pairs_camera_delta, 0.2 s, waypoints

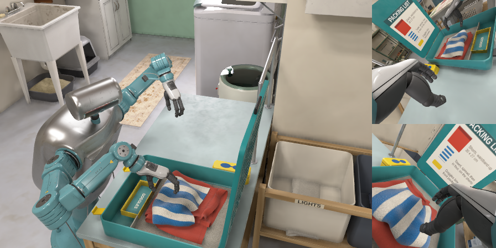R -78 237 1312, 22 81 55, 96 -6 -29, 70, tips 15 4 124, 21 89 125, 4 89 125. L -56 -58 1602, 3 82 57, -59 -45 67, 50, tips 15 -14 125, 21 -79 126, 4 -79 126. Base. Camera 1893, -4 -82 -57

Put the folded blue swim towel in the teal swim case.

R: position x=+0 y=+5 z=-4 rotation rx=-0.3 ry=-6.4 rz=-4.4 grip=+1 thumb thumb_x=+0 thumb_y=+0 thumb_z=+0 index index_x=+0 index_y=+0 index_z=+0 middle middle_x=+0 middle_y=+0 middle_z=+0 | L: thumb thumb_x=+0 thumb_y=+0 thumb_z=+0 index index_x=+0 index_y=-1 index_z=+0 middle middle_x=+0 middle_y=+0 middle_z=+0 | base forward=+0 left=+0 turn_left=+0.0
